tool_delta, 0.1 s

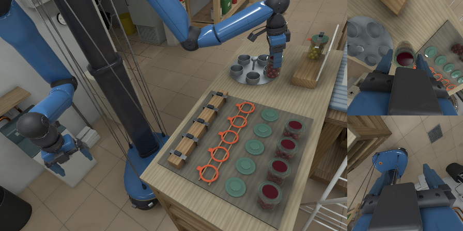R -470 584 364, 0 100 0, -86 0 -52, 94. L 325 533 734, 14 99 -2, -12 0 -99, 65. Base. Camera 719, -14 73 67, 98 19 0

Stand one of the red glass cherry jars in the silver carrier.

R500500500 L484446491502500488490 B500500500
